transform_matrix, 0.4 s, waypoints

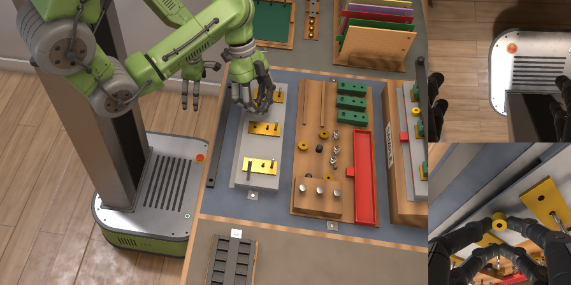R 350 -83 879, 32 -26 -91, 64 77 0, 12, tips 18 -14 146, 18 15 146, -18 5 146, -18 -7 146. L 126 179 603, 0 0 -100, 0 -100 0, 126, tips 18 74 147, 18 -74 147, -18 -74 147, -18 74 147. Base. Camera 357 -750 1692, -10 55 -83, 99 17 -1
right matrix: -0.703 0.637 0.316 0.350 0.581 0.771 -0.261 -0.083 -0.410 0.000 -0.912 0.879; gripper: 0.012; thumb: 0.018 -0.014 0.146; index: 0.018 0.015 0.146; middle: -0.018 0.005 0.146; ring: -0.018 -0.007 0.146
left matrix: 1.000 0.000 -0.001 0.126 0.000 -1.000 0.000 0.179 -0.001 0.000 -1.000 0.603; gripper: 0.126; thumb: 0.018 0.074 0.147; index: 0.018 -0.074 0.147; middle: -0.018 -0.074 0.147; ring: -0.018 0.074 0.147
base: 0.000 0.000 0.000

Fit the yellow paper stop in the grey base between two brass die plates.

right matrix: -0.704 0.636 0.316 0.349 0.581 0.771 -0.259 -0.083 -0.409 0.001 -0.912 0.871; gripper: 0.000; thumb: 0.018 -0.008 0.144; index: 0.018 0.006 0.143; middle: -0.018 -0.005 0.141; ring: -0.018 0.003 0.141
left matrix: 1.000 0.000 -0.002 0.126 0.000 -1.000 -0.001 0.179 -0.002 0.001 -1.000 0.603
